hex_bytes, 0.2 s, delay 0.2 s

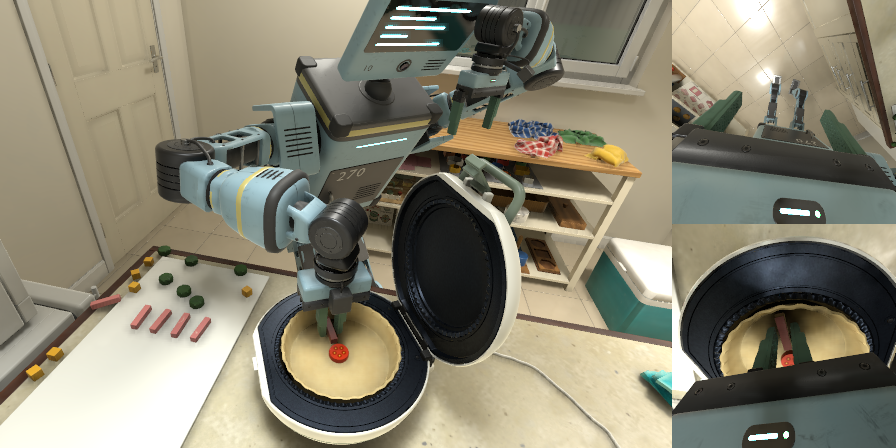R 27 508 448, 0 100 0, 95 0 31, 19. L 334 261 851, 0 100 0, -85 0 -53, 110. Base. Camera 571, 4 55 84, 100 -7 0

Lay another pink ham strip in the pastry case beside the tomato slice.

84A7736C880280181FD34800800800800800800000800800800
